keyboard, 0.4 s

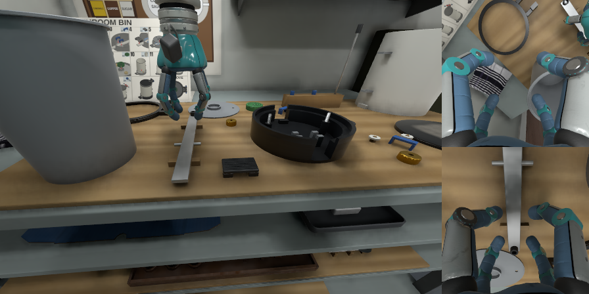R -67 105 313, -1 100 -1, -75 0 66, 46, tips 0 -29 123, 30 0 123, 0 30 123, -30 0 123. L -238 -117 351, 0 98 21, 100 -2 9, 70, tips 0 42 123, 42 0 123, 0 -42 123, -42 0 123. Base. Head 0 32. Camera 167, 0 52 85, 100 0 0

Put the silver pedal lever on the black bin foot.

R> d3 f27 s10 x1
